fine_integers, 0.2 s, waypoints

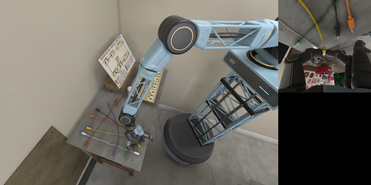R 710 115 848, -20 40 -90, -94 -33 6, 7, tips 0 -18 157, 30 104 173, 0 13 160, -30 94 177. Base. Camera 820 333 1732, -20 -58 -79, -96 26 6
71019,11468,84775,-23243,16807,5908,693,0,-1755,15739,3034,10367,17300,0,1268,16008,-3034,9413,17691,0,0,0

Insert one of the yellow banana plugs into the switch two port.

72619,10465,86646,-23166,16750,5256,0,0,-1413,15590,3034,10758,17033,0,731,15742,-3034,9401,17700,0,0,0
